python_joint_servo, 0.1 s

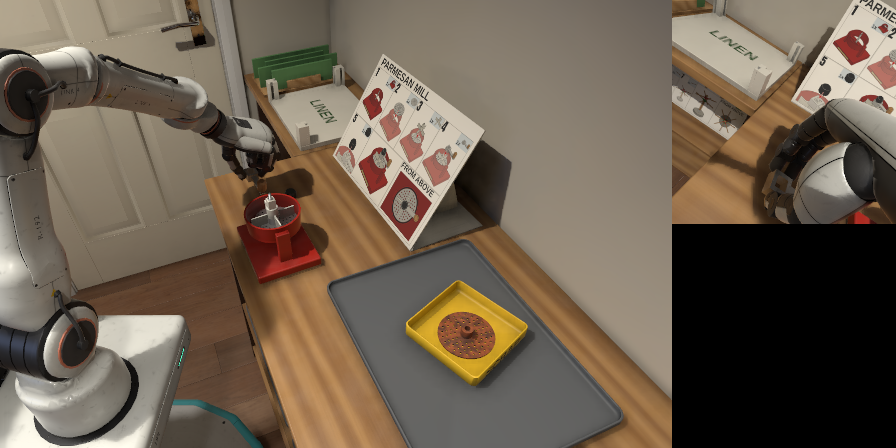R joints -75 12 112 -51 33 73, 266 582 67, -9 15 -98, 86 51 0, 23, tips 21 44 176, 34 89 178, 8 89 178, -14 58 84, -30 58 76. Torso joints 395. Camera 528 -448 786, -4 75 -66, 100 2 -4
arm.servo_j([-1.305, 0.216, 1.960, -0.887, 0.572, 1.267])
arm.gripper.move(0.023)
arm.move_thumb(0.021, 0.044, 0.176)
arm.move_index(0.034, 0.089, 0.178)
arm.move_middle(0.008, 0.089, 0.178)
arm.move_ring(-0.014, 0.058, 0.084)
arm.move_little(-0.030, 0.058, 0.076)
torso.move(0.395)

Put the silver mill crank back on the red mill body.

arm.servo_j([-1.323, 0.175, 1.871, -0.826, 0.748, 1.090])
arm.gripper.move(0.008)
arm.move_thumb(0.022, 0.058, 0.173)
arm.move_index(0.032, 0.081, 0.176)
arm.move_middle(0.008, 0.082, 0.175)
arm.move_ring(-0.015, 0.058, 0.082)
arm.move_little(-0.030, 0.059, 0.074)
